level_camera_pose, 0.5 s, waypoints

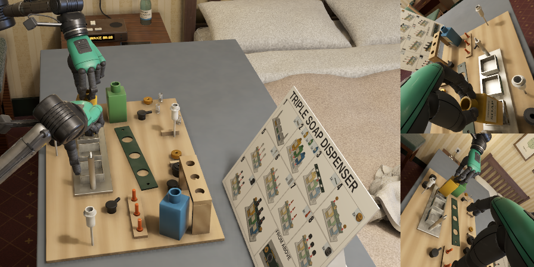R -208 663 916, 8 96 28, -5 -28 96, 96, tips 15 -12 123, 23 106 124, 6 106 125, -10 40 66, -21 39 60. L -261 739 1240, 0 100 -1, -54 1 84, 16, tips 15 -29 124, 23 -57 125, 6 -64 125, -10 -43 56, -22 -42 51. Base. Camera 902, 2 56 82, 100 -4 0
R448666479508596528495472596096t500500500i500500500m500500500r500500500l500500500 L435685560500600499446501584016t500500500i500500500m500500500r500500500l500500500 B500500500

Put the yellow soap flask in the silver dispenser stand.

L435685560500600499446501584001t501485496i499506498m500509496
